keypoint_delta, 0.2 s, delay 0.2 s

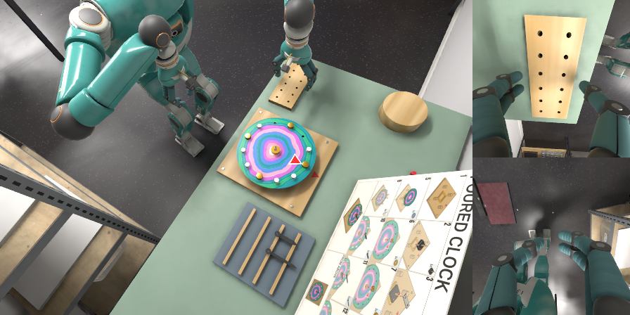R -221 664 521, 2 100 1, -64 2 -77, 22, tips 0 -20 145, 12 19 146, -12 19 147. L 113 707 598, 3 100 0, -86 2 52, 89, tips 0 54 146, 12 -52 147, -12 -52 147. Base. Camera 1594, -9 90 42, 100 10 0

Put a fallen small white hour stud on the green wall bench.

R500500500503500503497500497t500500500i500500500m500500500 L500486500496500502504500498t500500500i500500500m500500500 B500500500
